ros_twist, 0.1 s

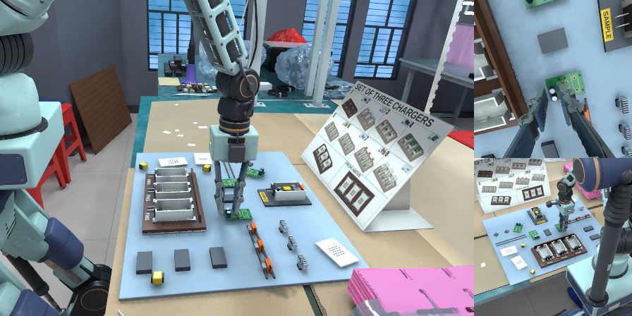R 467 -28 47, 0 0 -100, 100 -3 0, 22. Base. Camera 290 -722 489, 24 88 -41, 97 -23 8

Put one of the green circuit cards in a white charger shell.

twist: {linear: {x: 0.000, y: 0.000, z: -0.003}, angular: {x: 0.00, y: 0.00, z: 0.00}}
gripper: {position: 0.008}
cmd_vel: {linear: {x: 0.000, y: 0.000}, angular: {z: 0.00}}
